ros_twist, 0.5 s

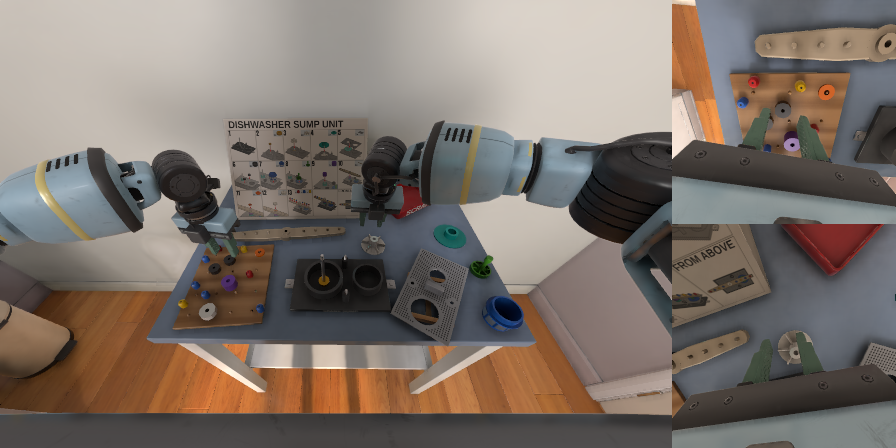R 593 -92 67, 23 -1 -97, -7 -100 0, 34. L 505 266 61, 0 -1 -100, -17 -99 0, 39. Base. Head 0 46. Camera 178 0 488, 69 0 -72, 0 -100 0

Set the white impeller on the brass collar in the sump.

right_twist: {linear: {x: -0.024, y: -0.012, z: 0.001}, angular: {x: 0.08, y: 0.72, z: -0.11}}
right_gripper: {position: 0.034}
left_twist: {linear: {x: 0.000, y: 0.000, z: 0.000}, angular: {x: 0.00, y: 0.00, z: 0.00}}
left_gripper: {position: 0.039}
cmd_vel: {linear: {x: 0.000, y: 0.000}, angular: {z: 0.000}}
head: {pan: 0.00, tilt: 0.00}
